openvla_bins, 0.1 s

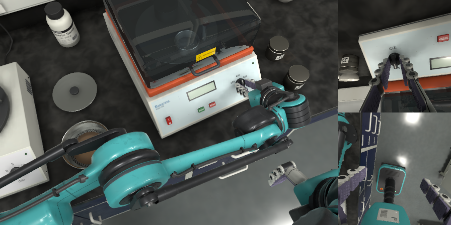R 209 178 487, 3 42 91, 35 85 -40, 116. L 235 -84 901, -20 -32 93, -92 37 -7, 23. Camera 1708, -3 -41 -91

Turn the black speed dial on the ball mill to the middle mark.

128 128 128 128 128 128 255 128 128 128 128 128 128 77
